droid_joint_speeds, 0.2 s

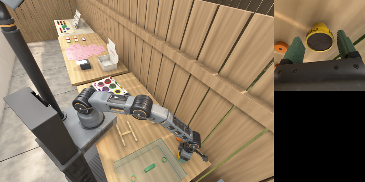R joints 69 72 52 0 56 8, 278 -567 855, 0 0 -100, -98 -22 0, 72. Torso joints 577. Base. Camera -200 -493 1691, 62 40 -67, 59 -80 6

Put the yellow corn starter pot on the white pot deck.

[0.00, 0.01, 0.00, 0.00, -0.01, 0.00, 0.23, 0.000, 0.000, 0.000, 0.00]
